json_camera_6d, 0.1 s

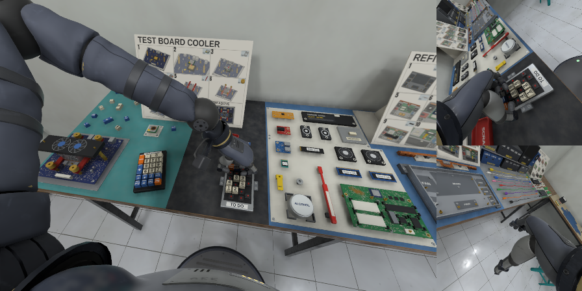R 701 304 179, 0 62 78, 92 -30 24, 96, tips 15 -12 123, 21 106 124, 4 106 125, -13 107 122, -28 104 102. L 48 83 502, -9 61 79, -99 -17 1, 19, tips 17 -24 107, 16 -72 111, 6 -43 74, -10 -40 66, -21 -39 60. Base. Camera 1335, 0 -62 -78
{"right": {"position": [0.701, 0.304, 0.179], "rotation": [-0.389, -0.722, 0.573, 0.921, -0.304, 0.242], "gripper": 0.096, "thumb": [0.015, -0.012, 0.123], "index": [0.021, 0.106, 0.124], "middle": [0.004, 0.106, 0.125], "ring": [-0.013, 0.107, 0.122], "little": [-0.028, 0.104, 0.102]}, "left": {"position": [0.048, 0.083, 0.502], "rotation": [-0.140, 0.774, -0.618, -0.986, -0.168, 0.013], "gripper": 0.019, "thumb": [0.017, -0.024, 0.107], "index": [0.016, -0.072, 0.111], "middle": [0.006, -0.043, 0.074], "ring": [-0.010, -0.040, 0.066], "little": [-0.021, -0.039, 0.060]}, "base": [0.000, 0.000, 0.000]}

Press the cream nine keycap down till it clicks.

{"right": {"position": [0.700, 0.304, 0.178], "rotation": [-0.389, -0.722, 0.572, 0.921, -0.305, 0.241], "gripper": 0.096, "thumb": [0.015, -0.012, 0.123], "index": [0.021, 0.106, 0.124], "middle": [0.004, 0.106, 0.125], "ring": [-0.013, 0.107, 0.122], "little": [-0.028, 0.104, 0.102]}, "left": {"position": [0.039, 0.066, 0.497], "rotation": [-0.019, 0.780, -0.625, -1.000, -0.018, 0.007], "gripper": 0.014, "thumb": [0.017, -0.027, 0.106], "index": [0.017, -0.068, 0.108], "middle": [0.006, -0.043, 0.073], "ring": [-0.010, -0.040, 0.066], "little": [-0.021, -0.039, 0.060]}, "base": [0.000, 0.000, -0.001]}
